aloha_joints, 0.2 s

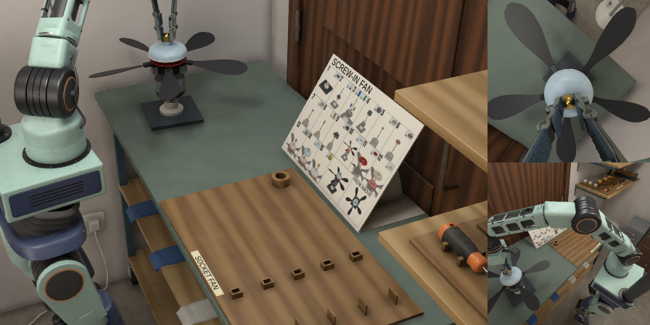R joints -50 44 -14 65 10 72 168, 487 412 271, 0 0 -100, -74 67 0, 22. Torso joints 434. Base. Camera -299 -1432 1122, 41 73 -54, 87 -49 -1
[-0.865, 0.766, -0.241, 1.130, 0.175, 1.262, 2.939, 0.16, 0.434, 0.000, 0.000, 0.000]

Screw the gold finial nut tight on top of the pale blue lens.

[-0.875, 0.767, -0.256, 1.132, 0.186, 1.263, 3.006, 0.00, 0.434, 0.000, 0.000, 0.000]
